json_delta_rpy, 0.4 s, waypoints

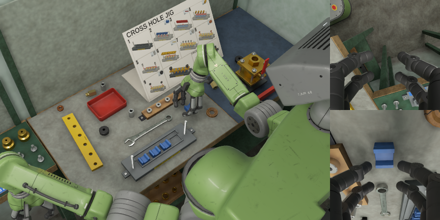R 568 -158 30, 1 34 -94, -100 4 0, 38, tips 18 -27 146, 18 27 146, -18 26 146, -18 -26 146. L 476 486 134, 0 0 -100, 40 92 0, 35, tips 18 26 147, 18 -25 146, -18 -26 146, -18 25 146. Base. Camera -101 474 1210, 48 -38 -79, -62 -79 1

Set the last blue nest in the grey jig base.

{"right": {"position": {"x": 0.6, "y": 0.0, "z": -2.3}, "rotation": {"roll": -0.3, "pitch": 0.3, "yaw": -0.4}, "grip": 0.25, "thumb": {"thumb_x": 0.0, "thumb_y": 5.0, "thumb_z": 0.0}, "index": {"index_x": 0.0, "index_y": -5.0, "index_z": 0.0}, "middle": {"middle_x": 0.0, "middle_y": -5.0, "middle_z": 0.0}, "ring": {"ring_x": 0.0, "ring_y": 5.0, "ring_z": 0.0}}, "left": {"position": {"x": -0.3, "y": -0.2, "z": 0.2}, "thumb": {"thumb_x": 0.0, "thumb_y": 0.1, "thumb_z": 0.0}, "index": {"index_x": 0.0, "index_y": -0.7, "index_z": 0.0}, "middle": {"middle_x": 0.0, "middle_y": 0.2, "middle_z": 0.0}, "ring": {"ring_x": 0.0, "ring_y": 0.3, "ring_z": 0.1}}, "base": {"forward": 0.1, "left": 0.1, "turn_left": 0.0}}
